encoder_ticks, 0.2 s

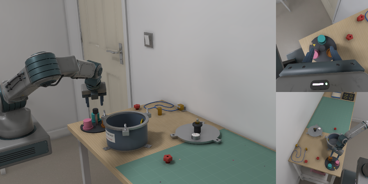R joints 84 64 91 134 126 -47 -31, 429 -9 124, 17 47 -87, 94 -34 0, 54. Torso joints 488. Camera -119 -1379 645, 48 82 -31, 86 -51 -5
3006,2773,3087,3567,3483,1518,1690,54,488

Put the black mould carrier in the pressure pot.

3004,2774,3084,3568,3481,1521,1692,54,488
